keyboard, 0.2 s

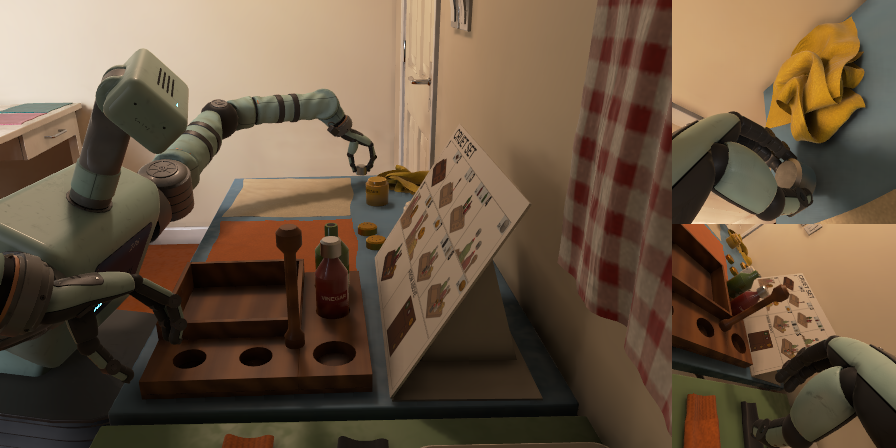R -187 310 463, 40 91 8, 63 -33 70, 40, tips 13 13 104, 18 66 105, 4 65 105. L 60 442 1525, 0 100 0, -96 0 -28, 24, tips 13 -20 104, 18 -56 105, 3 -56 105. Base. Camera 482, -1 37 93, 100 2 0

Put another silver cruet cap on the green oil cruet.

R> x1 L> a4 r31 s11 x14
